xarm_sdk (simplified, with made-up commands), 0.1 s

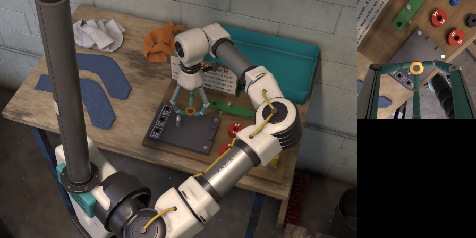R 469 119 134, 0 0 -100, -74 -67 0, 30, tips 0 -21 199, 19 11 199, -18 11 199. Camera -170 -567 1330, 39 46 -80, 75 -66 -1
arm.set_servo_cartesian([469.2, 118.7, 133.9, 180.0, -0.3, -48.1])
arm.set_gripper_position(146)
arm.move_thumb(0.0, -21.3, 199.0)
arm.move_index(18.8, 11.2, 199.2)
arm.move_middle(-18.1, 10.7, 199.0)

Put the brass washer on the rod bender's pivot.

arm.set_servo_cartesian([445.1, 148.4, 120.6, 180.0, 0.0, -48.0])
arm.set_gripper_position(73)
arm.move_thumb(0.0, -10.8, 196.2)
arm.move_index(6.5, 2.6, 195.2)
arm.move_middle(-6.2, 3.7, 195.1)
